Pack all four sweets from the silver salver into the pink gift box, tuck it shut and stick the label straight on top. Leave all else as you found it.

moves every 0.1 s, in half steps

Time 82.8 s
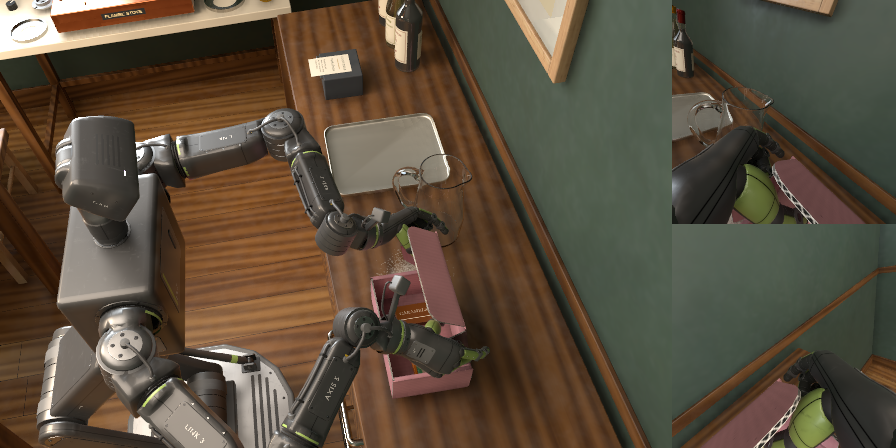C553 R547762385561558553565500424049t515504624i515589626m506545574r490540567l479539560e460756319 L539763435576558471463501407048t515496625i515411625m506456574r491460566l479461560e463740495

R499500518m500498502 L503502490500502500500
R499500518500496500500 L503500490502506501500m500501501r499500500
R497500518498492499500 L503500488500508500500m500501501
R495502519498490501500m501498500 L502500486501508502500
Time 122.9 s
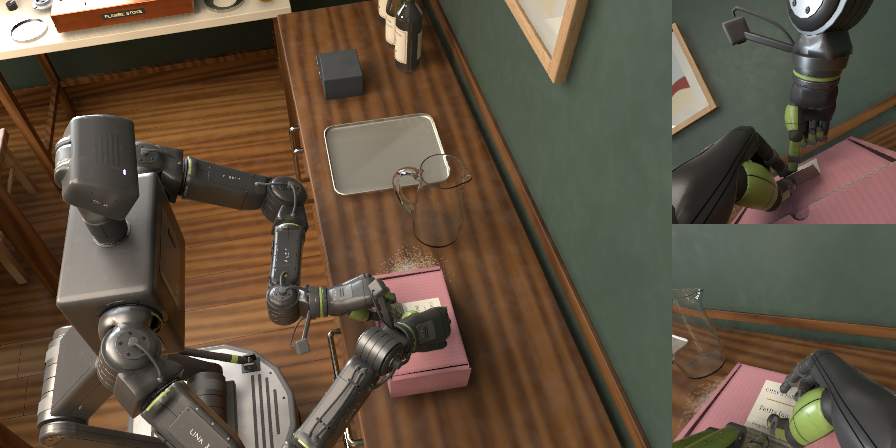C553 R531781408495579562599495514017t515524624i515569625m507544574r490541566l479539559e459767322 L517784409576565499436575487000t516461624i517449625m506456566r490459559l478460554e458780483

R493524511 Lt499503500i499496501
R497518503 Lt499505500i499495500
R498510501 Lt500511500i498483501m500500504r500500502l500500502
R497508503 Lt500511499i498482499m500500506r500500503
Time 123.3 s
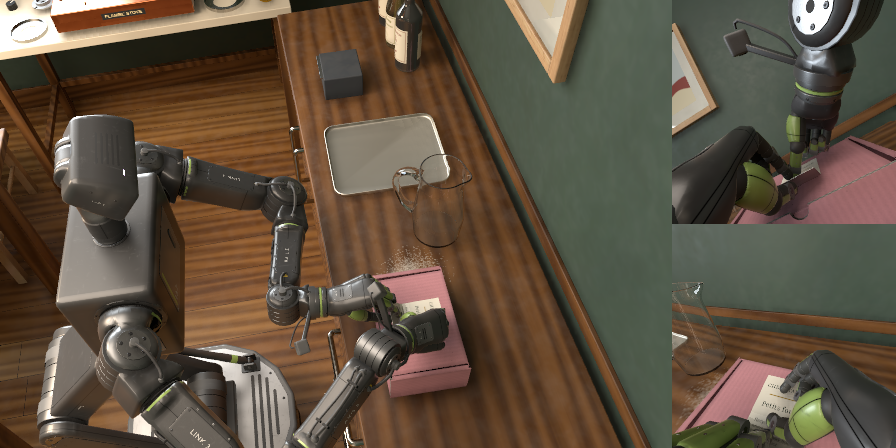C553 R531785409496578562599495514017t517525624i515569625m507544574r490541566l479539559e458769322 L517784409576565499436575487001t515468624i516447625m506456567r490459559l478460554e458780483

Rt497500500 Lt500509499i498482499m500500502r500500504
Lt499506499i498487499m500500502l500500502
Rt496499501i500501501 L494496498i499499500m500500502
L486492498t499504501i500505502m500500502r500500502l500500502
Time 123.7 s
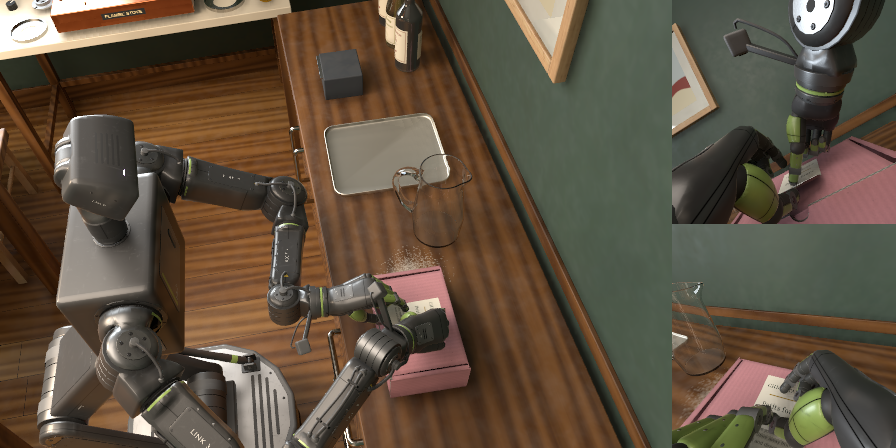C553 R531785409495578562599495514017t517525624i515569625m507544574r490541566l479539559e458769322 L517784409576565499436576487016t515474623i514429624m506457571r490459563l478460557e458780483

L480488497t500503501i501507501m500500502
Rt495501500 L476486496t500501501m500500502
Rt494503499 L476486496r500501501
Rt494506499 L476484496t501498500l501501501
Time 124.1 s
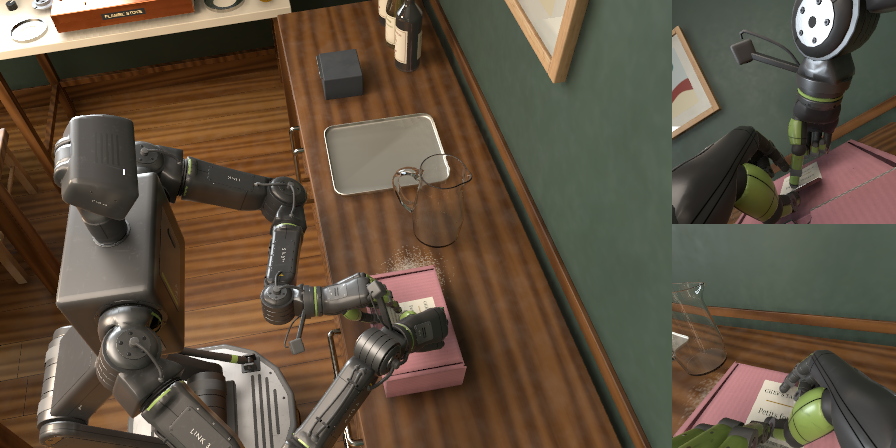C553 R530784410495578562599495514022t518520626i515569626m507544574r490541566l479539559e459769322 L515782409576565499436576487016t514477625i515436625m506457574r490459565l478460558e458780483

Rt493507498i500500499 L478484496t502497500r500501501
Rt492507498 L482488497t502496500
Rt492507498
Rt492506498 Lt501496499
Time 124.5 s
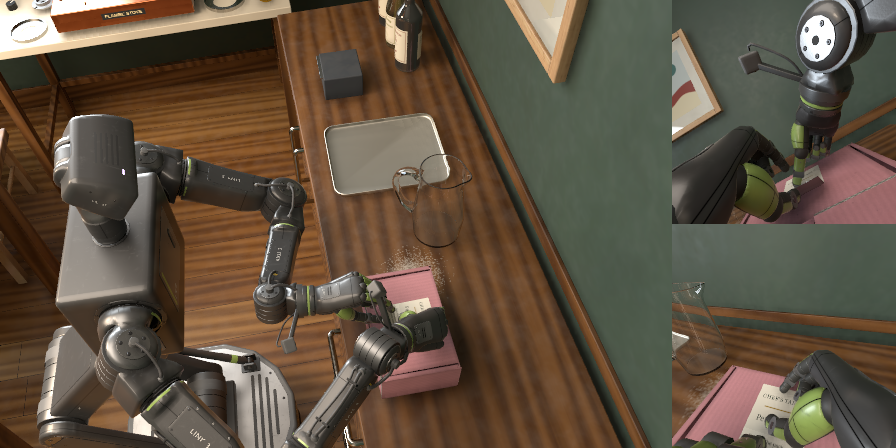C553 R530784410495578562599495514018t517523624i515569625m507544574r490541566l479539559e459769322 L511780408576564499436576487013t515474625i515436625m506457574r490460566l479461559e458780482

Rt492506498 Lt500496500
Rt491505499
hold
hold
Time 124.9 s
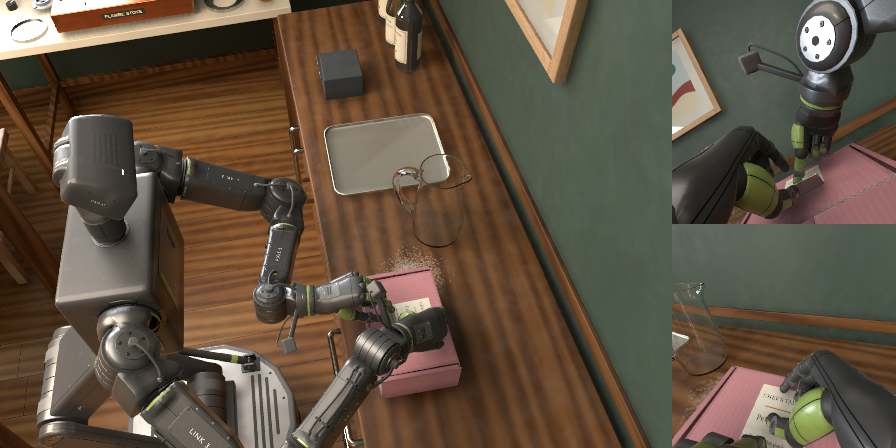C553 R530784410495578562599495514017t517525624i515569625m507544574r490541566l479539559e459769322 L511780408576565499436576487009t516470625i515436625m506457574r490460566l479461559e458780482

Rt491504499 L502500501
hold
Rt490504499 L499498502
hold
Rt490504498
Rt490504498 L498498501
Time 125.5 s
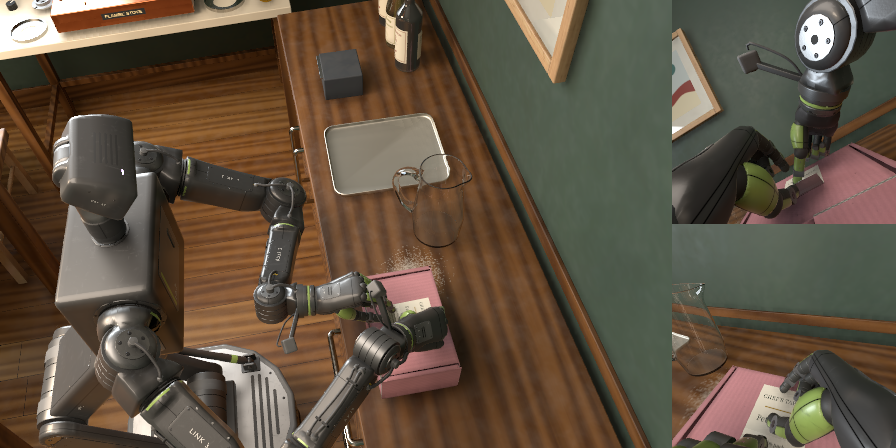C553 R530784410495578562599495514017t516525625i515569625m507544574r490541566l479539559e459769322 L511780408576565499436576487009t516470625i515436625m506457574r490460566l479461559e458780482

Rt490504498 L494500500
L490500499
L490500499
L490498499
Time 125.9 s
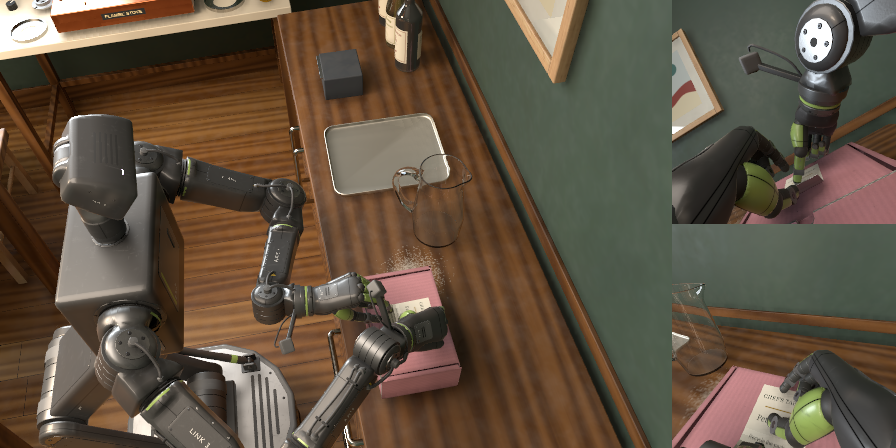C553 R530784410495578562599495514017t516525624i515569625m507544574r490541566l479539559e459769322 L510780408576565499436576487009t516470625i515436625m506457574r490460566l479461559e458781482

Rt490503499 L490498499
L490500499e503494497
L492500500e503494497
L492498500
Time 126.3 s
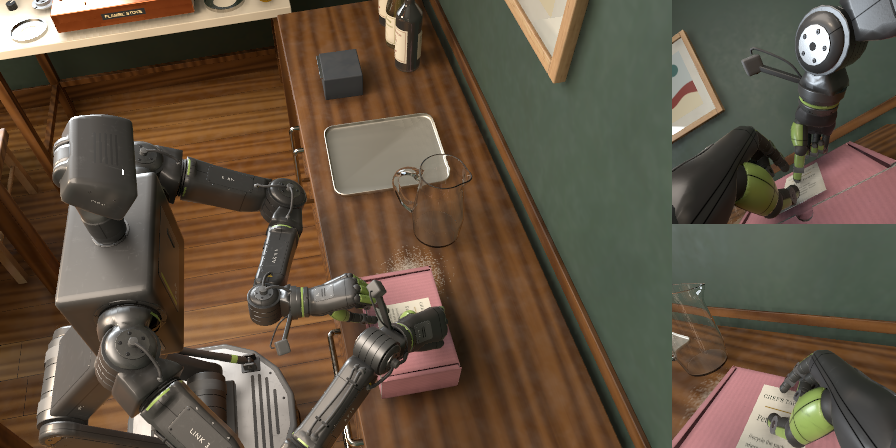C553 R530784410495578562599495514017t515525624i515569625m507544574r490541566l479539559e459769322 L508780407576565499436576487009t516470625i515436625m506457574r490460566l479461559e458780481

Rt489503498 L490500499
L492500500
hold
hold
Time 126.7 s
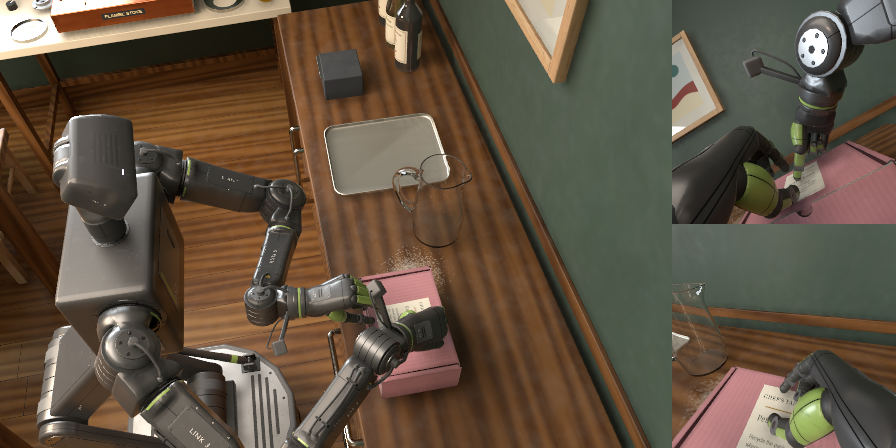C553 R530784410495578562599495514017t515525624i515569625m507544574r490541566l479539559e459769322 L507781407576565499436576487009t516470625i515436625m506457574r490460566l479461559e458781481

hold
R495494495t490499499i500503501 L485486510
R485480494498498499500t490498499 L474470520t499507499i499494500
R467478493i500503500e485486478 L469458531t499519499i499482500
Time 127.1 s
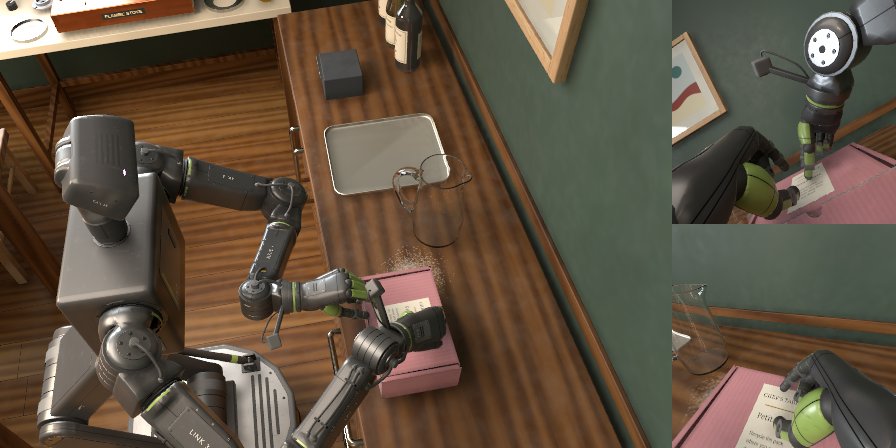C553 R528782409494578562599496514018t506524623i515572626m507544574r490541566l479539559e458768321 L504777410576565499436575487013t515473624i515433625m506457574r490460566l479461559e458780482

R451484491499498498500t504496501e477486469 L471448540t499529500i499471501
R451496491499498498500t508498502 L486438552t501531500i500469500
R462506494500498500500t508498501 L505430561t501523500i501478499e508466550
R480514499t505500500 L516426566t500515498i501487497e506460555
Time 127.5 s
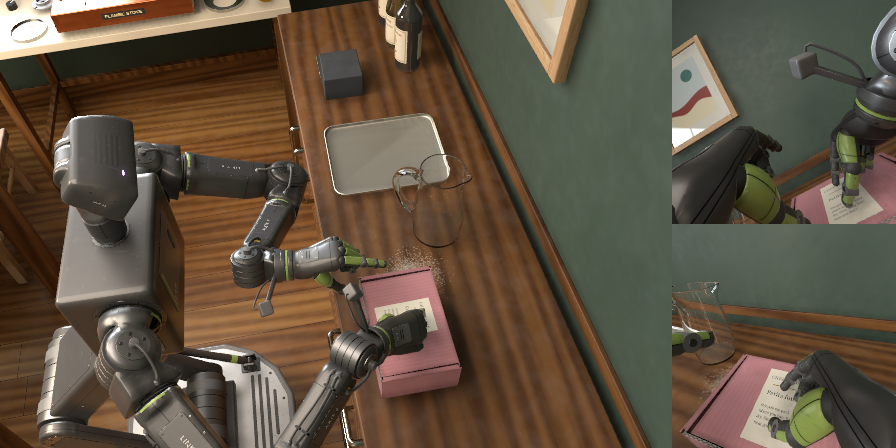C553 R520782407495579561599495515022t513521624i515572625m507544574r490541566l479539559e453767316 L502766419576565498436575487062t515506625i515400625m506457574r490460566l479461559e459775490

R491518502 L519424569e502460556
R495514503500498500500t501500500 L518428567t500503499
L514434557
L507458535
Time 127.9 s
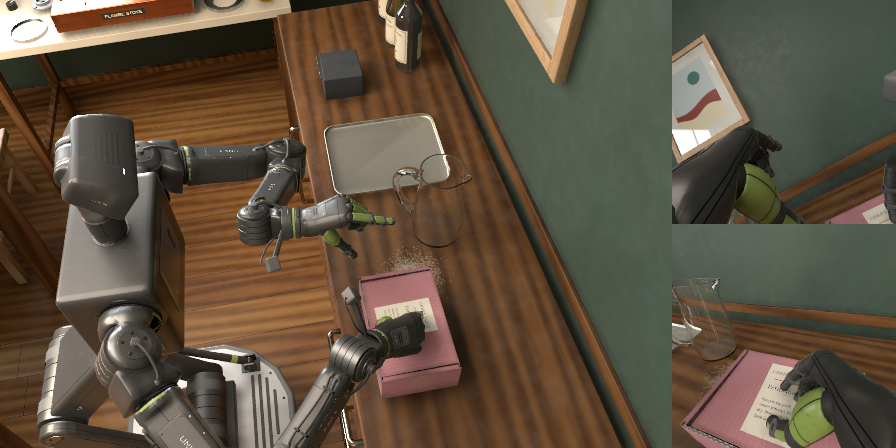C553 R519785407494579562599495516021t516523624i515572625m507544574r490541566l479539559e452767315 L507749434576565499435575487070t515512623i515398625m506457574r490460566l479461559e459767501

hold
hold
Rt499498500
R499500502
Rt498497501 L497498503
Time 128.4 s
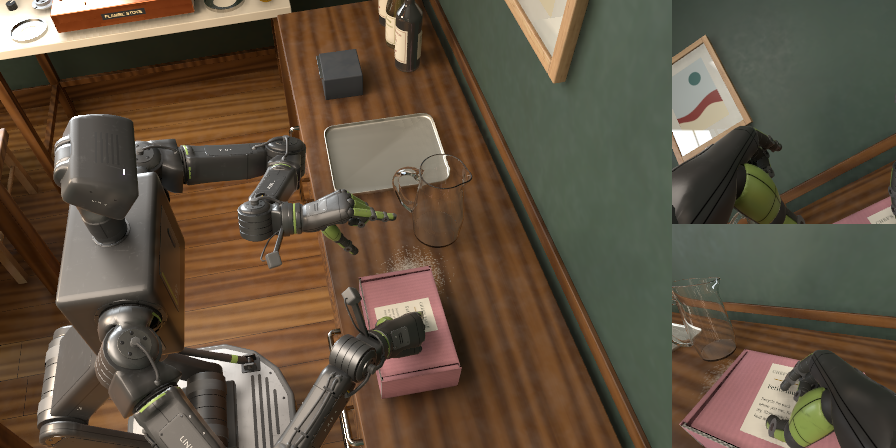C553 R519785407494579562599495516021t516522624i515572625m507544574r490541566l479539559e452767315 L507749434576565499436575487070t515512623i515398625m506457574r490460566l479461559e459767502

hold
L497498505
Rt497497500
hold
L498498501
hold
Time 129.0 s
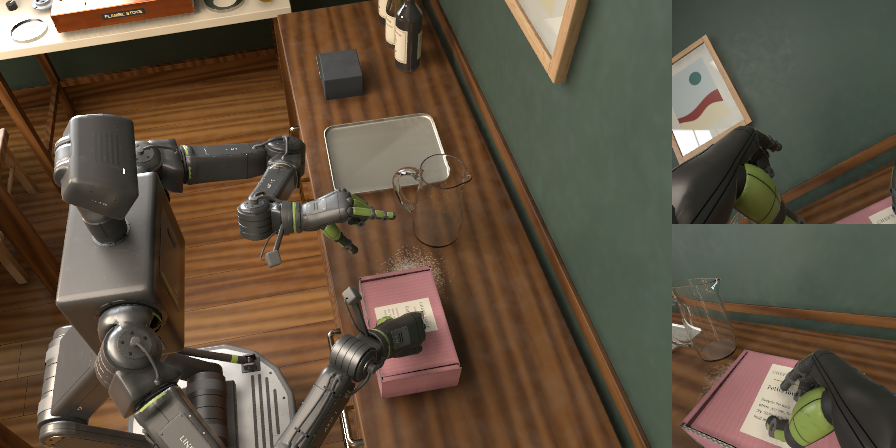C553 R519785407494579562599495516022t516522624i515572625m507544574r490541566l479539559e452767315 L507749435576565499436575487070t515512623i515398625m506457574r490460566l479461559e459767503

hold
Rt497497500
hold
Rt496497500
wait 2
R498484501t496489500i499507500 L501484513
R496466499t496488500 L503474521
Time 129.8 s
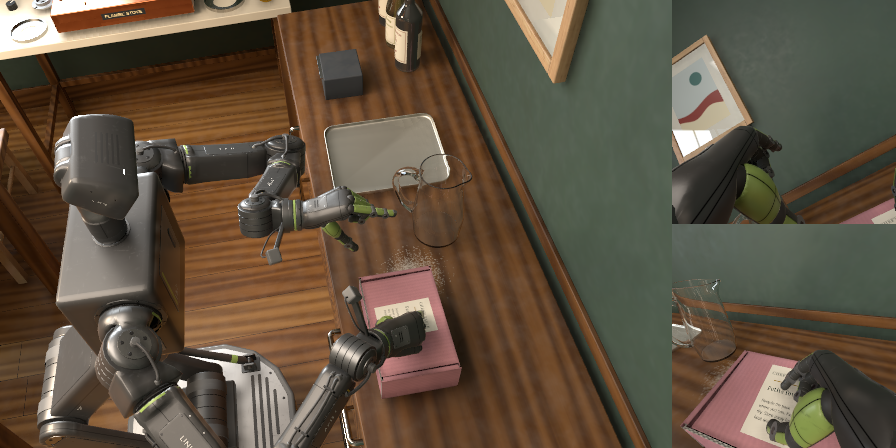C553 R519783407494579562599495516029t513516624i515576625m507544574r490541566l479539559e452767315 L508747436576565499436575487070t515512623i515398625m506457574r490460566l479461559e459766503

R496454491t500481499i500517500 L501480519
R492454475t502476499i500525499
R488454449500502500500t503479499i501524499
R485454430t502487499
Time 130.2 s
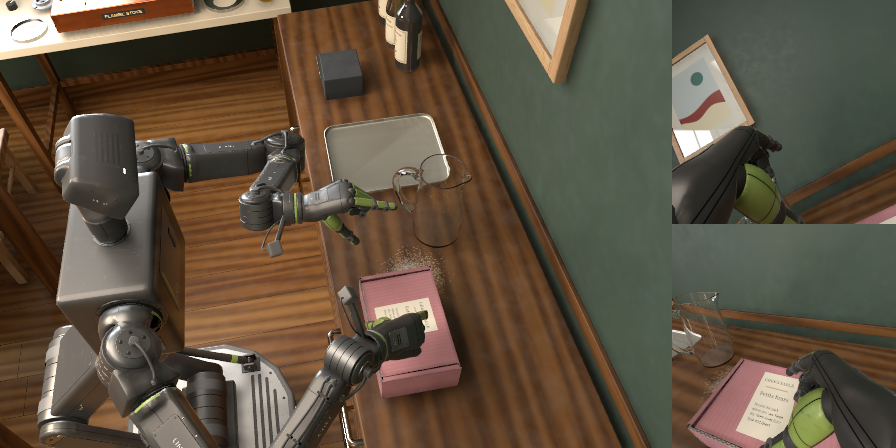C553 R517773399495579562599495515068t514490624i515603624m507544574r490541566l479539559e450763312 L508745438576565499436575487070t515512623i515398625m506457574r490460566l479461559e459765505

R484454419i500505499
R483454417
R481454416
R480454418500502500500
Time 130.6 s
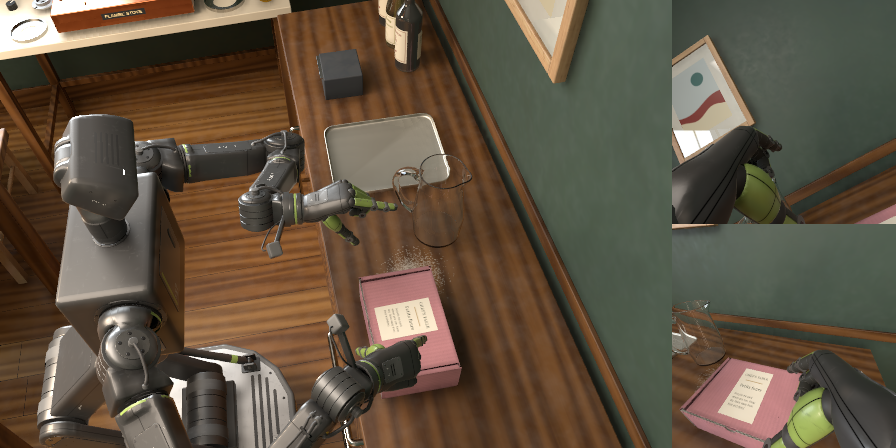C553 R513764381495578562599495515072t515488623i515605624m507544574r490541566l479539559e439757303 L508745437576565499436575487070t515512623i515398625m506457574r490460566l479461559e459765505

R482454421
R484458428
R488468445
R491478463
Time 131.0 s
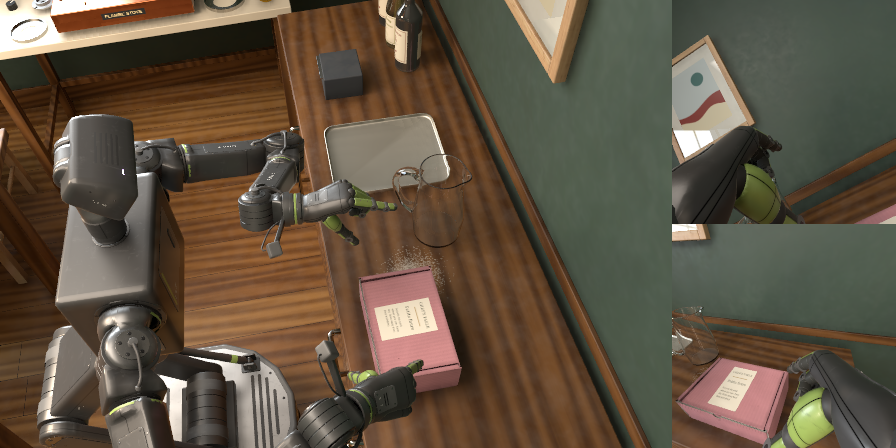C553 R510756367495578562599495514072t515488623i515605624m507544574r490541566l479539559e429752298 L508745437576565499436575487070t515512623i515398625m506457574r490460566l479461559e459765505

R494488482
hold
hold
hold
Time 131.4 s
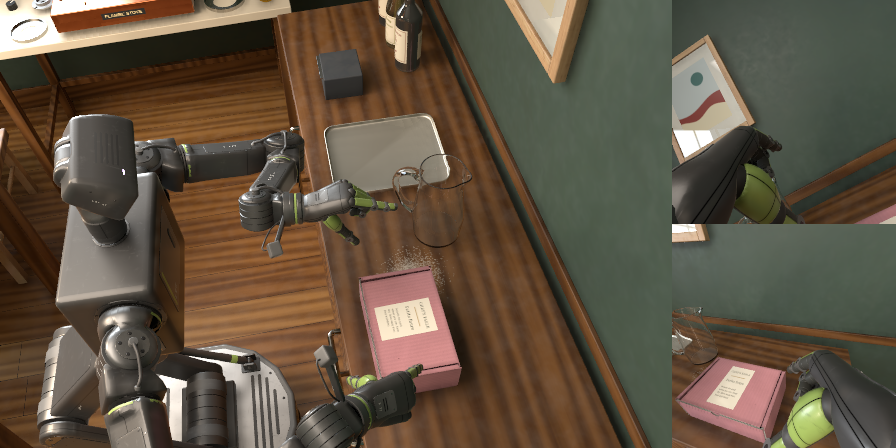C553 R510755365495578562599495514072t515488623i515605624m507544574r490541566l479539559e428751297 L508746438576565499436575487070t515512623i515398625m506457574r490460566l479461559e459765505

hold
hold
hold
hold
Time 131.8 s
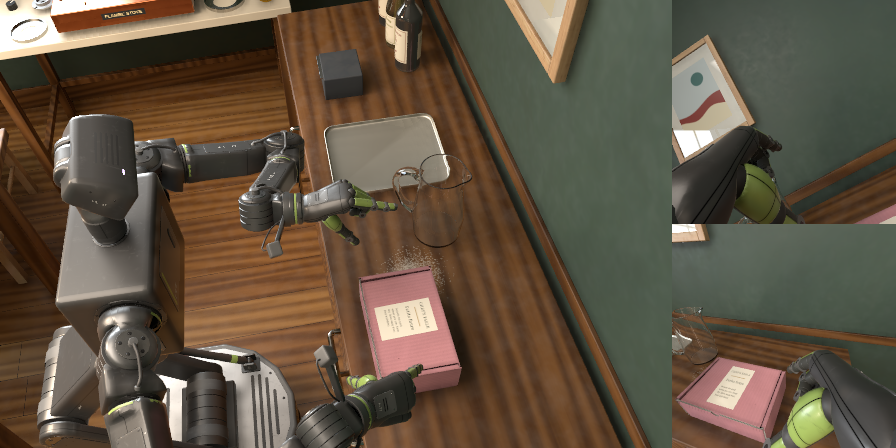C553 R510756365495578562599495514072t515488623i515605624m507544574r490541566l479539559e428751297 L508746437576565499436575487070t515512623i515398625m506457574r490460566l479461559e459765505

hold
hold
hold
hold
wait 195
done
